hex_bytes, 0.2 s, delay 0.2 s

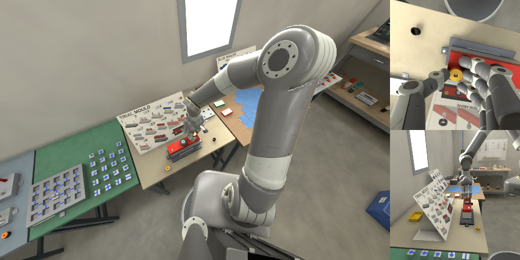R -4 723 416, 0 100 0, -78 0 -63, 23, tips 0 -22 175, 30 16 176, 0 24 178, -30 16 176. Base. Camera 860, 0 85 52, 100 0 0

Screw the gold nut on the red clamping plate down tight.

7FE8008018057EAD6CF1F8008008008008008008007F3800800800800800800800
